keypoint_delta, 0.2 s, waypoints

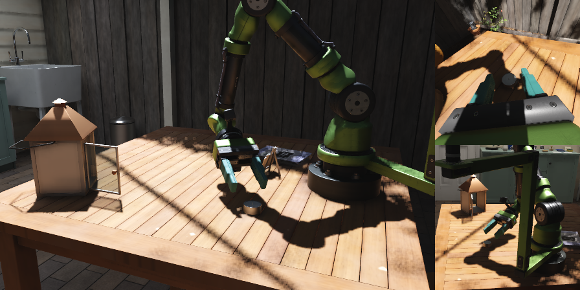R 66 291 757, 25 42 -87, -96 0 -28, 58. Camera 346, 0 26 96, 100 0 0

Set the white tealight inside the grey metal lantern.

R503516491501499500501499500
